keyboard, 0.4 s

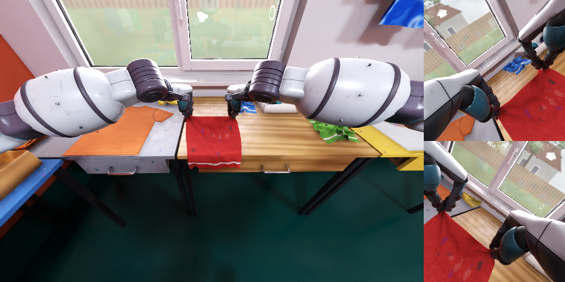R 86 318 536, -6 97 25, -20 -26 95, 0, tips 16 46 153, 27 62 155, 5 63 154. L -103 317 536, 6 97 25, -26 26 -93, 0, tips 20 -47 154, 29 -63 155, 6 -60 154. Base. Head 0 42. Camera 1220, 0 67 74, 100 0 0

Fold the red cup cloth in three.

R> f28 w32 i2 j1 L> a1 f29 w31 i2
